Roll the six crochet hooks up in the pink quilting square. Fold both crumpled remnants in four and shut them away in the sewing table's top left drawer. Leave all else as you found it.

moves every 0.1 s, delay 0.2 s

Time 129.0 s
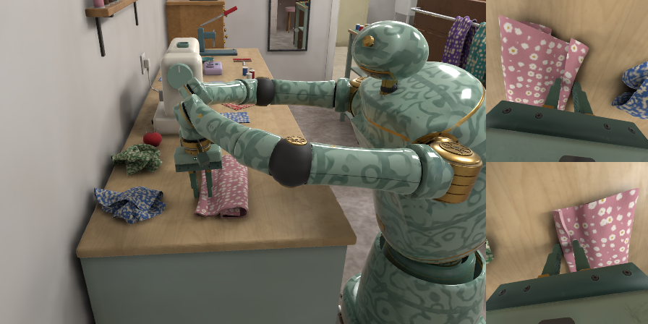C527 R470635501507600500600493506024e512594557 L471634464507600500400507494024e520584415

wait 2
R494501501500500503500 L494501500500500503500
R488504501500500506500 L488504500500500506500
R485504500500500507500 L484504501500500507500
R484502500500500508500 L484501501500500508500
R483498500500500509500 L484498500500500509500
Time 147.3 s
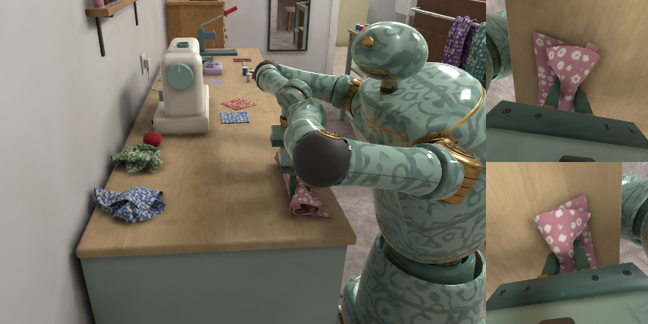C527 R530636502498600500600502505025e517585573 L531636464497600500400497495024e529572393

hold
hold
hold
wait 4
R501499500500500505500e499501499 L501500500500500505500
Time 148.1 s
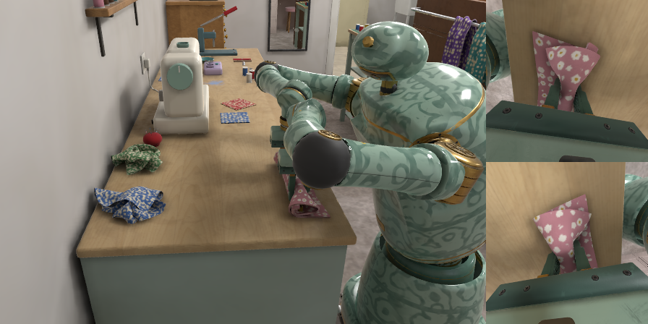C527 R530637501497600500600503505025e517585573 L530636464497600500400497495024e529572393

R502498500499500510500e500495496 L502499500500500510500
R503497500499500512500 L503498500499500513500
R503497500500500512500 L502498500499500512500
L501498500
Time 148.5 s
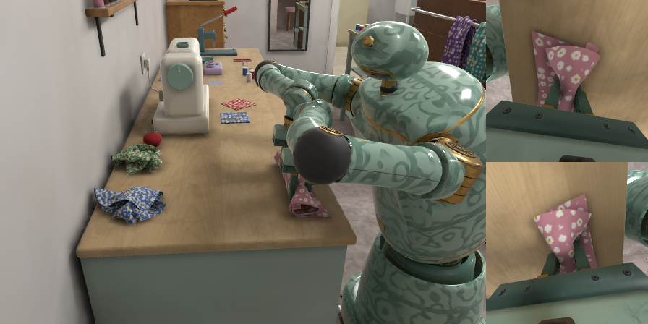C527 R530636501488599499599512505025e517585572 L531636464488599500401488495024e529571393

R501499500500499503500 L501499500500500503500
Le499502501
hold
hold
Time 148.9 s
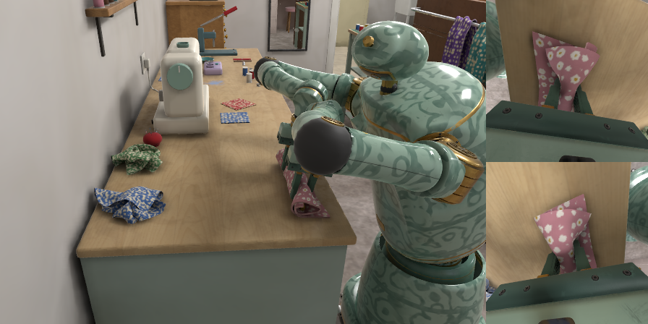C527 R531636501480598498598520506025e517582571 L531635464479598499402479495024e529567395

hold
hold
R503499500500500500517 L502499500500500500518
R505499500 L504499499
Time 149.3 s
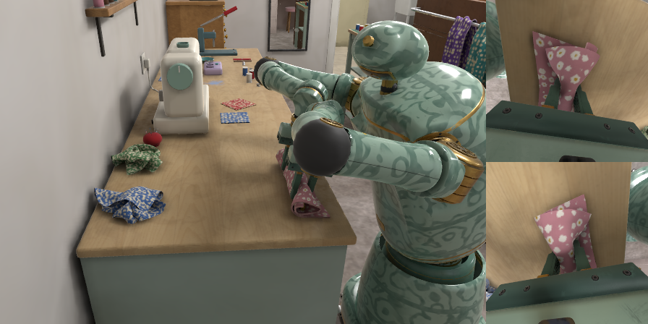C527 R531636502480598498598520506025e517582571 L531635464479598499402479495024e529568395

R505499500 L505499500
R505498500 L505499500
L504499500
R502499500
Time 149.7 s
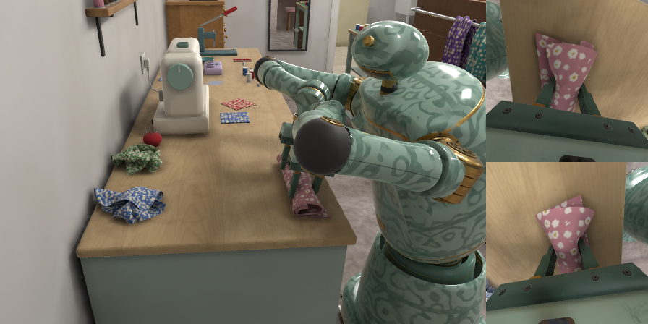C527 R532636502480598498598520506042e517581570 L532635464479598499402479495042e529567396

hold
hold
R503499500500500499530 L503499500500499499530
R505498500 L505498500500499498500
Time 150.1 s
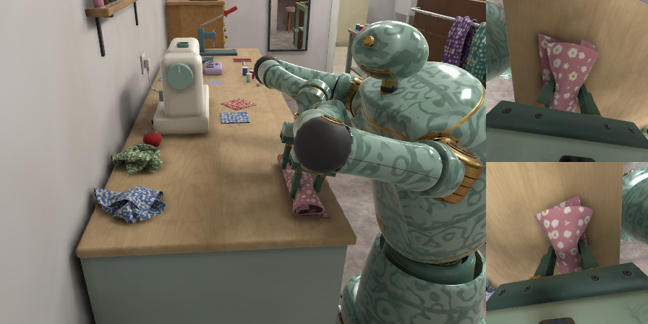C527 R533635502480598498598520506042e517580570 L533635464479598499402479495042e529567396

R505497500500500498500 L505497500500500497500
R505497500501500498500 L505497500
L503498500
R502499500500500499500
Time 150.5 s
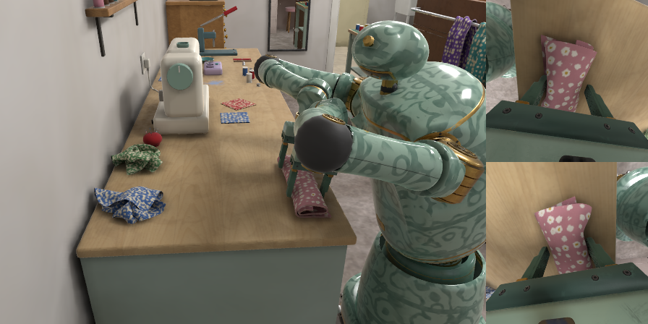C527 R534635502481598498598519506072e517580570 L535634464481598499402481494072e529566396

R501499500
hold
hold
hold
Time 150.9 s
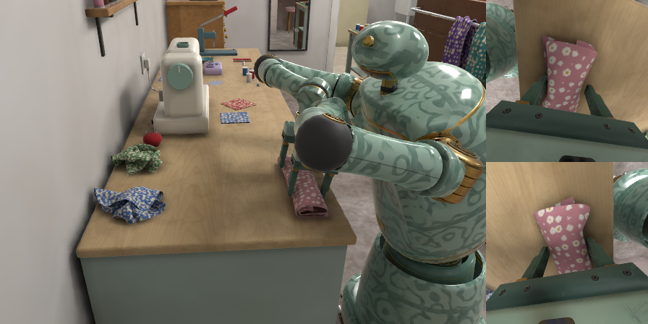C527 R535634502483599499598517506072e517579570 L535634464482598499402482494072e530566396

hold
hold
hold
hold
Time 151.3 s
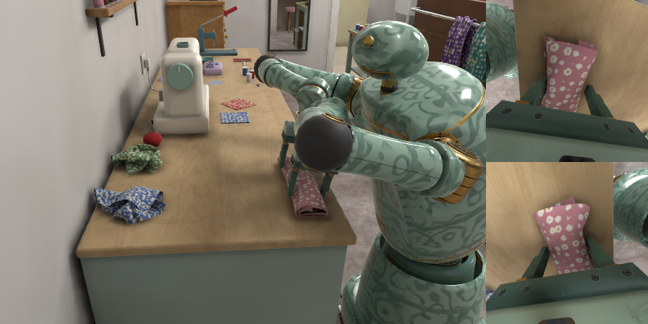C527 R535634502483599499598517506072e517579570 L535634464482598499402482494072e530566396

R501492500500500499523 L501491500500500498523
R501484500500500498500e502493503 L502482500500500497500
R501480500500500497500 L502476500500500496500
R501481500500500497500 L500477500500500496500
R500482500500500497500 L497479499500500496500
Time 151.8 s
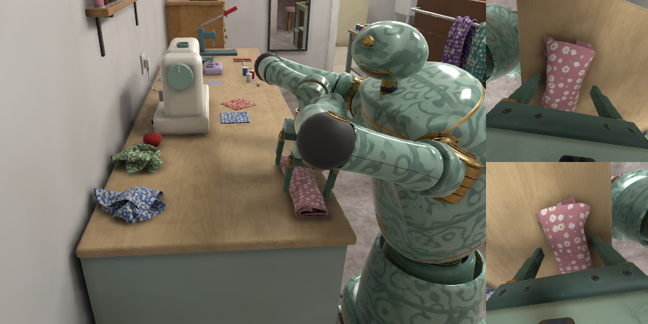C527 R535631502484599499599516506095e517577570 L535630464484599499401484494095e531564395

R498481501500500497500 L493479496500500496500
R493480503500500497500 L481479491500500498500
R486480505 L467480485500500501500
R475482507 L459482481500500503500
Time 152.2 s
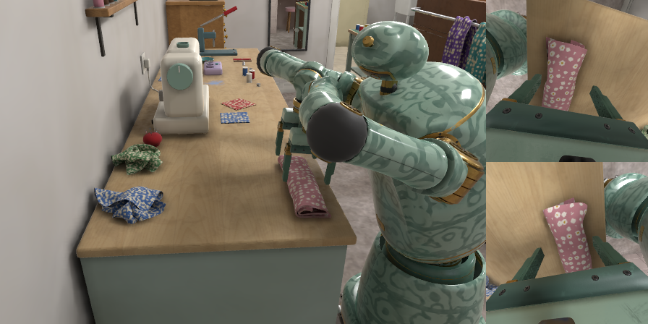C527 R534624502489599499599511506095e519573572 L534621463490600499401490495095e534560392

R467485510501500502500 L457485480500500503500
R462487512 L455488480499500504500
R461487512500500503500 L454490479499499505500e499511491
R461489512500500503500 L454493479499500506500
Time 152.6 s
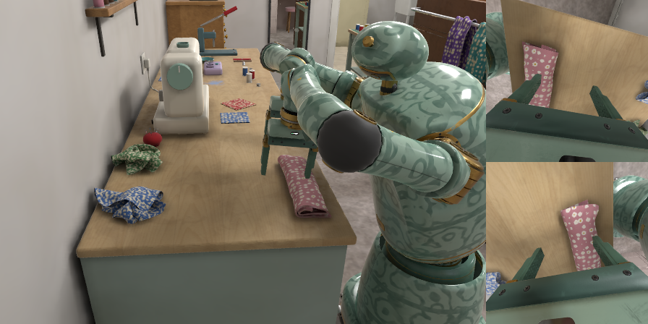C527 R525616505490599499599510506095e522571577 L519614456489599500401489495095e537561385

R461491511500500504500e500510506 L454496478500500507500
R460494511500501505500 L454499478500500508500
R459497511500501506500 L454499478499500508500
R459499511500500506500 L453499479499500508500
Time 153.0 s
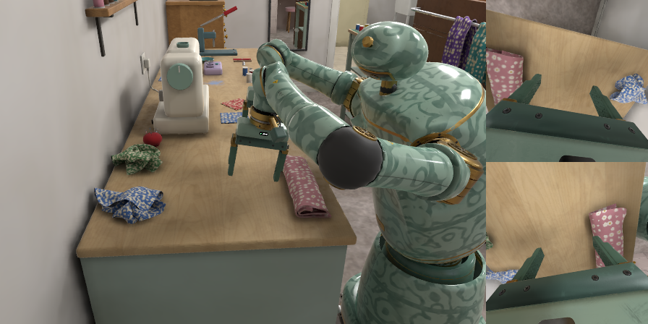C527 R508612509487599499599513506095e523574581 L499611447482598499402482495095e537567381

R458500512500500506500 L453499479500500508500
R458500512500500506500 L452499478500500508500
R461500510500500506500 L456499479499500508500
R476500506 L472499487
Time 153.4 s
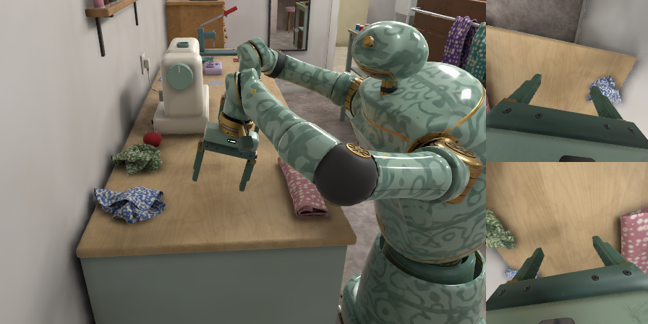C527 R491611514480598499598520506095e522579581 L480611437472596499404472495095e535573380

R491499502
R500499500
hold
hold
